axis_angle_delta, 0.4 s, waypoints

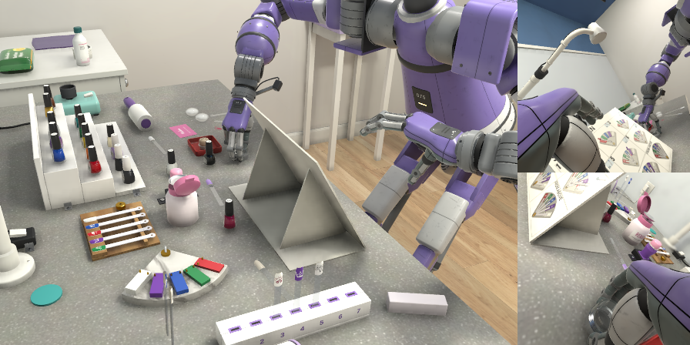R 382 -289 15, 0 0 -100, 83 56 0, 35, tips 15 23 124, 23 73 126, 6 74 125, -10 41 59. L 385 192 209, 5 -68 -73, -22 70 -68, 96, tips 15 12 123, 21 -106 124, 4 -106 125, -13 -107 122. Base. Camera 1066 690 613, -53 -70 -48, -80 60 1

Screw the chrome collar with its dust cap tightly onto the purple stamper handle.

right position: 0.1 0.0 2.3; gripper: 2.0; thumb: 0.1 1.5 -0.4; index: -0.1 -0.8 -0.1; middle: 0.0 -0.8 -0.2; ring: 0.0 0.1 -0.2
base: 0.0 0.0 0.0
